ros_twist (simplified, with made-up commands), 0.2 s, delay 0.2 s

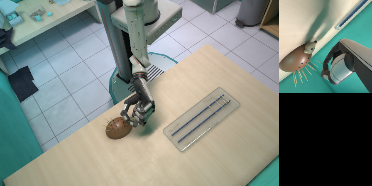R 433 -526 101, 9 -100 0, 94 9 -33, 0, tips 24 58 155, 27 73 156, 9 61 100, -14 58 89, -31 56 80. Base. Camera 821 -728 954, -44 34 -83, 73 68 -11

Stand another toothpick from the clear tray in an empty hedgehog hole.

twist: {linear: {x: -0.005, y: 0.001, z: -0.014}, angular: {x: 0.00, y: 0.00, z: 0.00}}
gripper: {position: 0.001}
thumb: {thumb_x: 0.000, thumb_y: 0.000, thumb_z: 0.000}
index: {index_x: 0.000, index_y: 0.000, index_z: 0.000}
middle: {middle_x: 0.000, middle_y: 0.000, middle_z: 0.000}
ring: {ring_x: 0.000, ring_y: 0.000, ring_z: 0.000}
little: {little_x: 0.000, little_y: 0.000, little_z: 0.000}
cmd_vel: {linear: {x: 0.000, y: 0.000}, angular: {z: 0.00}}
